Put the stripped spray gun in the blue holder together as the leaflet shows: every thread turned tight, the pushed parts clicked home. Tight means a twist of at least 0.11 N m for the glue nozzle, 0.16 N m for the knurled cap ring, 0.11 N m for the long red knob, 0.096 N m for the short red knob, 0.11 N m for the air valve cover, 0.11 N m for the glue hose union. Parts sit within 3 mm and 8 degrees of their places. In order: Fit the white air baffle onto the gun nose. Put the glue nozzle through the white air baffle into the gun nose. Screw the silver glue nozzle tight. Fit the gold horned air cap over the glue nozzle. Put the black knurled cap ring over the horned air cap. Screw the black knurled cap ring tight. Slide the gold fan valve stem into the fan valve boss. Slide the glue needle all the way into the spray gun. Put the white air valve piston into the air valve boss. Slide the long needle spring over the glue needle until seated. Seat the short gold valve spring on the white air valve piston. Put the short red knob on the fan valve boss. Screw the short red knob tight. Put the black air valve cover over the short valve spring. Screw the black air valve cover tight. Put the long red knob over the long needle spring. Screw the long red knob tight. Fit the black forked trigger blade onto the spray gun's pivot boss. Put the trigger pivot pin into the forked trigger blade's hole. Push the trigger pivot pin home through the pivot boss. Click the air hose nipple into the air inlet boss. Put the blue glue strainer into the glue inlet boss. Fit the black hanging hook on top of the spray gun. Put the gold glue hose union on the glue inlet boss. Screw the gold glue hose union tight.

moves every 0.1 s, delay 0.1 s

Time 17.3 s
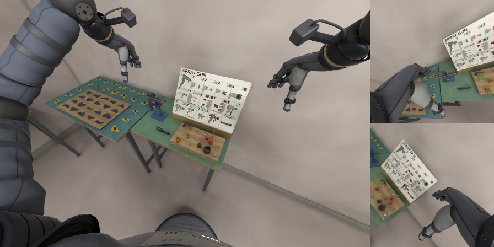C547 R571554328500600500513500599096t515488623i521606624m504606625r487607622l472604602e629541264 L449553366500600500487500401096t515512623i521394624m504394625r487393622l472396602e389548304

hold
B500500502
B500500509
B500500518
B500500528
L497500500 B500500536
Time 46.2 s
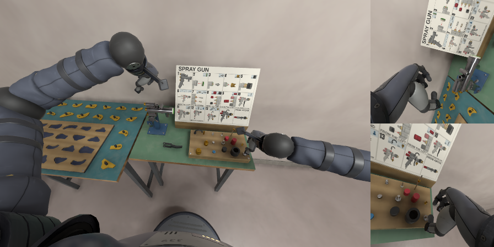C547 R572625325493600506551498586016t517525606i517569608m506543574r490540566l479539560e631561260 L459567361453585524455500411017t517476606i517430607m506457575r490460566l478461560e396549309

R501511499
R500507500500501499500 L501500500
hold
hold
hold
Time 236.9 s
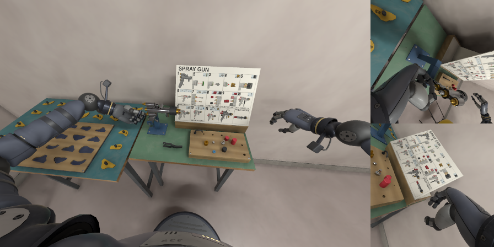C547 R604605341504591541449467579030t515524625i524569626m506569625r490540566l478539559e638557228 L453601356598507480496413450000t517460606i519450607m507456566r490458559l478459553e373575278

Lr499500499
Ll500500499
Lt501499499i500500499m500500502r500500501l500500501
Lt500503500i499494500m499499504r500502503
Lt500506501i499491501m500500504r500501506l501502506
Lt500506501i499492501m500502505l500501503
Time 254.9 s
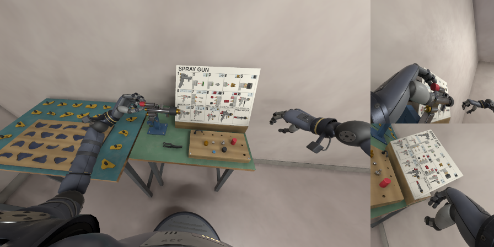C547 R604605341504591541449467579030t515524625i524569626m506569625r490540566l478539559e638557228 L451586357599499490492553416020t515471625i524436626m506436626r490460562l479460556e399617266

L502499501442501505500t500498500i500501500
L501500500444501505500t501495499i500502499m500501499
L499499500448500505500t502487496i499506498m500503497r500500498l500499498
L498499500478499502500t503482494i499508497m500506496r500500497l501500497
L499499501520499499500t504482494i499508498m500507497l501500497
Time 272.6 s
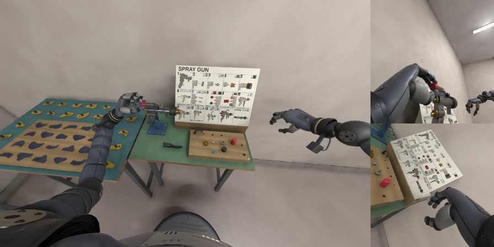C547 R604605341504591541449467579030t515524625i524569626m506569625r490540566l478539559e637557228 L452586357600498491498590456012t517467624i524440625m506441625r490459557l478459551e413620277

Lt499491497i499506498m500505498
Lt500501500i501500500m500499500r500501501l500501501
Lt500501500i500498500m500498500
Lt500502500i500497500m500497500r500500501
Lt500503500i500496500m500497500
Li500497500m500497500
Lm500497500r500500501l501500501
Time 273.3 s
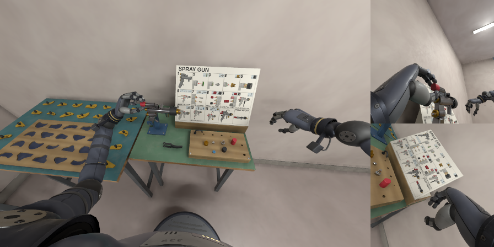C547 R604605341504591541449467579030t515524625i524569626m506569625r490540566l478539559e638557228 L451586357600498491498590456020t517471624i525436625m506437625r490459557l478459552e413620277

Lt499501500m500497500r500502503l501502502
L500499500485500502500i499499500r500501506l501501505
L500499500461501504500t498501500
L499500498447501505500l500500503e448486461
L499499498443501505500i500501500m500501500r500500504l500500503
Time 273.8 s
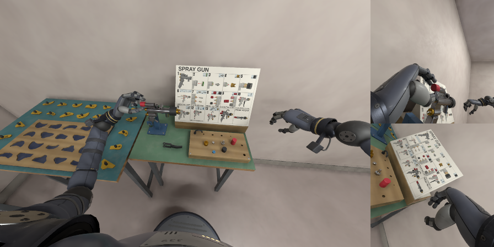C547 R604605341504591541449467580030t515524625i524569626m506569625r490540566l478539559e638557227 L451586357599499490493567426024t516473624i524434625m506433625r490460563l479461557e407620271

L500499499442500505500t500496500i500505500m500505500r500500503e427443480
L502499500442500505500
L502500500444501505500i500505500m500505500
L500500500448501505500t500497500i500505500m500505500
L497500501465499504500t500502500i500505500m500501500
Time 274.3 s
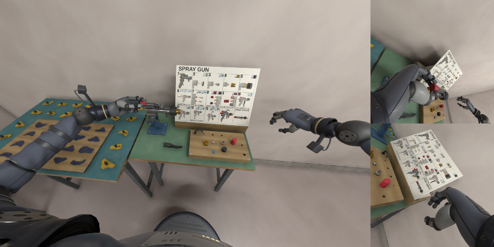C547 R605605341504591541449467579030t515524625i524569626m506569625r490540566l478539559e638557228 L452585357599498489489467406016t515470624i524439626m506438626r490460566l478461559e373588264

L498500500503499501500t501495499i499503499m500504498r500500499
L500500499535500497500t502485496i499505498m499508496r500500497l501500498
L500500499550499495500t502477492i498510496m499511495
L498500500555498495500i498511495m499511495r500500497l501500497e553583491
L498501501557498494500t500479492i498512495m500513495r500500497e567575504
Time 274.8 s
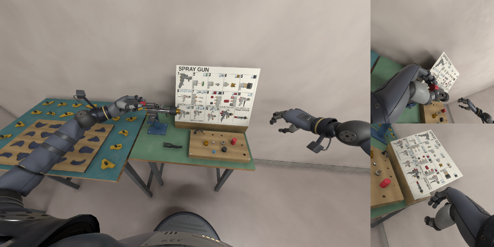C547 R605605341504591541449467579030t515524625i524569626m506569625r490540566l478539559e638557228 L452585357599499490490502401012t517467624i524441625m506439625r490460564l479461557e376594263

L498502501558499494500t499479492r500500497l500500498
L498502502558499494500i498511496m500512495r500500497l500500498
L498502502556499494500r500500497l500499498e554515541
L498501502537499496500
L498501502514499498500t498479492r500499498l500499498
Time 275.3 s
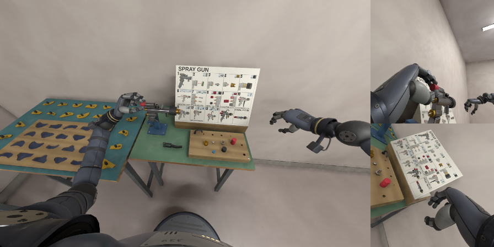C547 R604605341504591541449467579030t515524625i524569626m506569625r490540566l478539559e637557228 L452585357600499490496587451012t517467624i524442625m506440626r490460559l479460554e409620274

hold
hold
L498500502t498483494i498509497m500510496r500499499l500499499
L498500501496500500500t499493498i499503499m500504498r500500499l500500499
L498500501476501502500t500501500i500499500m500499500r500500501l500500501
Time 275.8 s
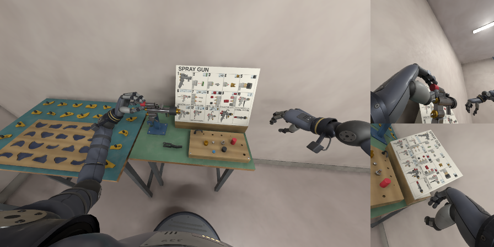C547 R604605341504591541449467579030t515524625i524569626m506569625r490540566l478539559e638557228 L452585357600499491497589455012t517468624i524442625m506440626r491459557l478459552e412620277

L498500501454501504500t500502500i500498500m500498500
L498500500444500505500t500502500i500497500m500497500r500500501e441477463
L499499500443500505500t498496500i499502500m500503499r499500508l501502507
L500499500443501505500t499486497i499507498m500508497r499500506l501502505e427432487
L502499500443501505500t500478493i498512496m499512495r500499501l500500501
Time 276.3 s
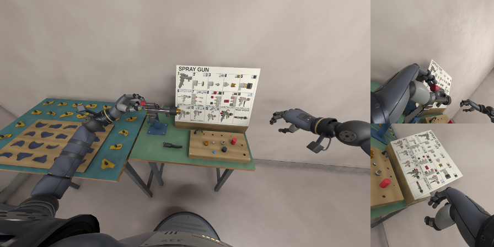C547 R605605341504591541449467579030t515524625i524569626m506569625r490540566l478539559e638557228 L452585357599498490490521403015t516469624i524440625m506438626r490460562l479461557e390611263

L501499500445501505500t503476491i498512496m499513495r500500497l500500497
L500500499449500505500t504476491m499513495r500500497l501500497
L499500499479499503500r500500497l501499498
L500500499519499499500l501499498
L501500499542500496500r500499497l500500498
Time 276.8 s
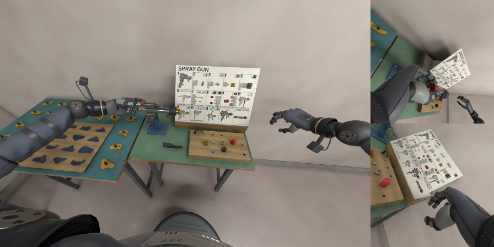C547 R604605341504591541449467579030t515524625i524569626m506569625r490540566l478539559e637557227 L451585357600499490490462408011t517467624i524442625m506440625r490459560l479460554e369579265

L500500500551499495500l500500498
L500500500555499495500
L500500500557499494500t500478491r500499498l500499499e570573508
L500500501557499494500
L499500501557499494500
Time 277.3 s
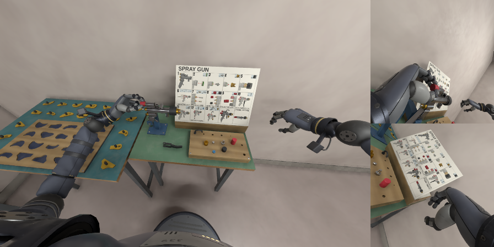C547 R604605341504591541449467579030t515524625i524569626m506569625r490540566l478539559e638557228 L451585357599499490492550414011t518467624i524441625m506440625r490458557l479459552e392612264

L499500501551499494500t500477491r499499499l500499499
L500500501529499496500e523500524
L500500501509500499500
L499500500
hold
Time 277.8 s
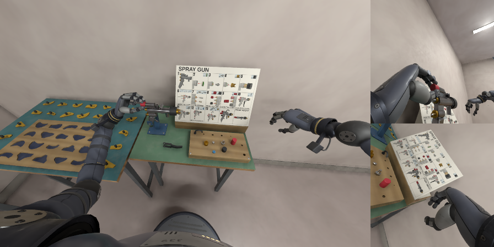C547 R605605341504591541449467579030t515524625i524569626m506569625r490540566l478539559e638557228 L452585357600498491497590456011t518467624i524442625m506441625r490457556l478458551e412620277

Lt498477492m500510495
Lt498479492i498510496m500509495
Lt499490497i499505498m500504498
Lt501500500i500499500m499500500
L500499501t500502500i500498500m500499500
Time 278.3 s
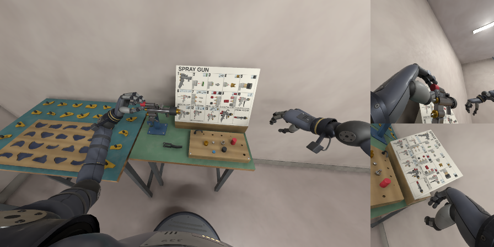C547 R604605341504591541449467579030t515524625i524569626m506569625r490540566l478539559e638557228 L451585357600498490497589455012t518468624i524441625m506440625r490457556l478458551e412620277

Lt500503500i500497500m500497500
Lt500503500i500496500m500496500
L500500500t499504500i500494500m500494500r500501502l500501501
Lt497504500r500502506l501502505
Lt497501500m501497500r500500505l500501504
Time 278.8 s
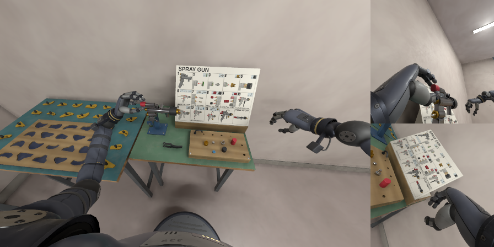C547 R604605341504591541449467579030t515524625i524569626m506569625r490540566l478539559e638557228 L451585357600499490497589455023t518473624i524435625m505435625r490458557l478459552e412620277

Lr500501503l501502504
Lr500500502l501502503
L500500500483500501500r500500502l501501503
L500500500459501504500r500499503
L499499498446501505500r500500502e445483461
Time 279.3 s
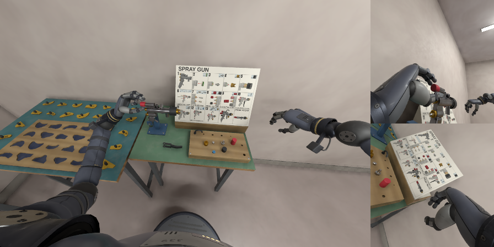C547 R604605341504591541449467580030t515524625i524569626m506569625r490540566l478539559e638557227 L452585357600499490495579439025t516474624i524433625m506433626r490459563l479461558e410620274

L498498498443500505500t499498500i500502500m500502500r500501503l500500502
L500499499442500505500t499495500i500505500m500506500e428438482
L502499500443501505500
L501500500445501505500t500495500i500505500m500506500
L500500500448500505500t500495500i500505500m500501499
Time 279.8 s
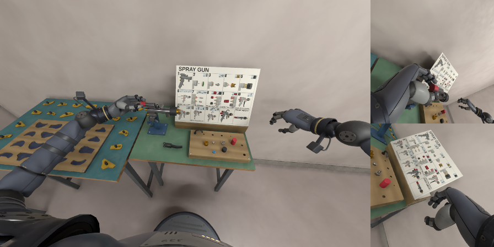C547 R605605341504591541449467579030t515524625i524569626m506569625r490540566l478539559e638557228 L452585357599498489489485402017t515469625i524438625m506437626r490460566l478461560e377595263

L498499500468499504500t501500500i500505500
L498499500507499500500t501498500i500502500m500503499
L500500500537500497500t502490497i499503498m500508497r500500499l500500499
L499500500550499495500t501482494i498507497m499511496r500500497l501500497
L498500500555499495500t502474490i497512495m499513494e553584492
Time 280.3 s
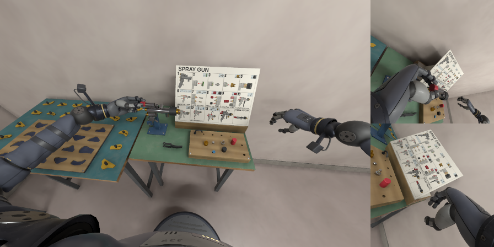C547 R604605341504591541449467579030t515524625i524569626m506569625r490540566l478539559e638557228 L452585357599499489489483402013t516468625i524441625m506438626r490460566l478461559e371585264

L498501500557498495500i498511496r500500497l501499497e567576505
L498502501558498494500t500477491r500500497l501499497
L498502502558499494500e565535534
L498501503554499494500r500500497l500500498
L498500503534499496500t498477491l500500498
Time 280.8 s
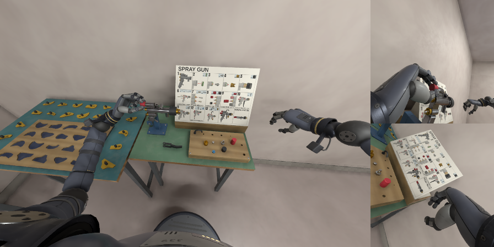C547 R604605341504591541449467579030t515524625i524569626m506569625r490540566l478539559e637557228 L451585357600499491495579439010t518466624i524442625m506439625r490460561l479460555e404619270

Lt496477491r500499497l500500498
L498499501502501500500
Lt494477491m500510496r500499498l500499498
hold
L499500501500500500500
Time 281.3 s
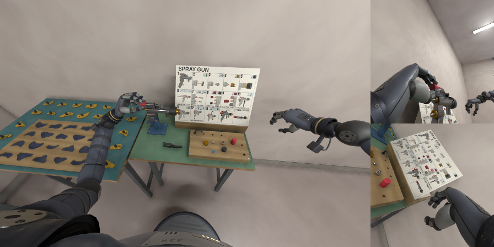C547 R604605341504591541449467579030t515524625i524569626m506569625r490540566l478539559e638557228 L452585357600498490498590456010t519466624i524442625m505440625r490459557l479460552e412620277

Lt493477490r500499499l500499499
L499500501
hold
Lt496481493i498509497m500510496r500499499
Lt497492498i499504499m500504498
L498499502t500501500i500499500m500499500r500501500
Lt500502500i500498500m500498500r500501501
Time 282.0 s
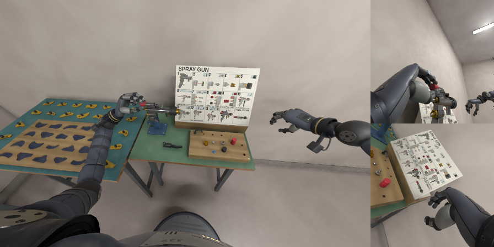C547 R604605341504591541449467579030t515524625i524569626m506569625r490540566l478539559e638557228 L452585357600498491498590456012t519467624i524441625m505440626r490457556l478459551e412620277

L499499501t499502500i500497500m500497500
Lt499503500i500496500m500496500
Lt498504500i500495500m500495500r500500503l501502502
Lt496504500m501496500r500501504l501502505
Lt497502500l500501504
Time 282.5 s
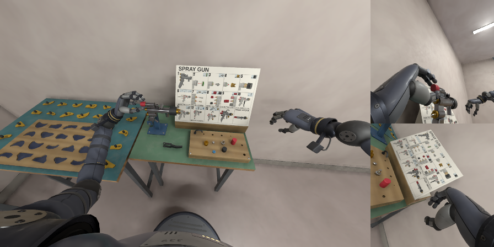C547 R604605341504591541449467579030t515524625i524569626m506569625r490540566l478539559e638557228 L451585357600498491498590456023t518472625i524435625m505434626r490458558l479460552e412620277

Li499499500r500501506l500501503
L500500500498500501500t499500500
L500500500482500502500r500500504l500500502
L500500500461501504500l500500502
L499499498450501504500e450484464
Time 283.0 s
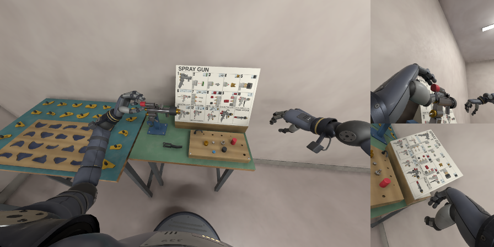C547 R604605341504591541449467580030t515524625i524569626m506569625r490540566l478539559e638557227 L452585357600499490495579439025t515474625i523434625m506433626r490460565l478461557e410620274

L499498498449500504500t500496500i500503500m500503500l501500503
L500499499465500503500t500494500i500505500m500506500
L500500500486500501500i500505500
Lt500495500i500505500m500506500
Lt499500500i500505500m500501499
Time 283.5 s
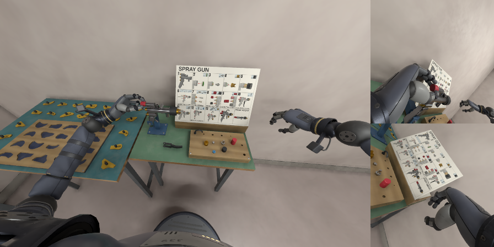C547 R605605341504591541449467579030t515524625i524569626m506569625r490540566l478539559e638557228 L451585357599498490491530405016t515469625i523439625m506437626r490459566l479461560e389610263

L500500500i500505500
Lt500494498i500502499m500504498
Lt502481494i499507497m500511496r500500498l500500498
Lt503473490i498511495m499514495r500500497
Ll501500497
L500500500501500500500t502474490i498511496r499500497l501500497
